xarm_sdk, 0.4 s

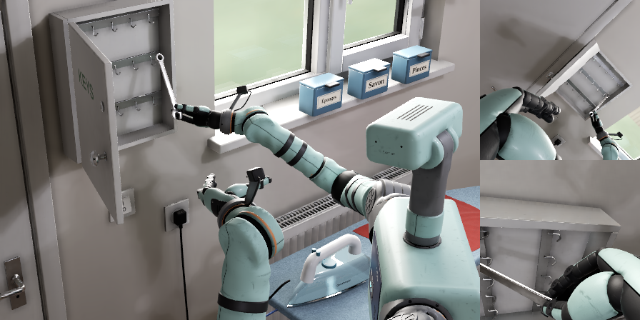R 535 -531 1428, 80 38 46, 59 -58 -56, 0, tips 14 34 104, 18 45 105, 5 46 105. L 321 106 1575, -31 -95 -5, -93 30 21, 81, tips 13 10 103, 18 -89 104, 3 -89 105. Camera 217 1198 2167, 8 -89 -45, -100 -9 0
right.set_servo_cartesian([534.7, -531.2, 1427.7, -50.3, -43.8, -94.6])
right.set_gripper_position(0)
right.move_thumb(13.6, 34.0, 104.0)
right.move_index(18.5, 44.7, 104.8)
right.move_middle(4.9, 45.7, 104.9)
left.set_servo_cartesian([321.2, 105.8, 1575.1, 102.4, -77.6, -30.4])
left.set_gripper_position(850)
left.move_thumb(12.7, 10.3, 103.3)
left.move_index(17.8, -89.0, 104.3)
left.move_middle(3.4, -89.5, 105.3)

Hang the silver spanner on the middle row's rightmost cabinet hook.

right.set_servo_cartesian([545.1, -541.1, 1413.1, -51.5, -39.0, -92.7])
right.move_thumb(15.8, 60.6, 90.6)
right.move_index(16.5, 24.7, 93.8)
right.move_middle(4.4, 35.8, 100.0)
left.set_servo_cartesian([321.2, 105.8, 1575.1, 102.2, -77.6, -30.1])
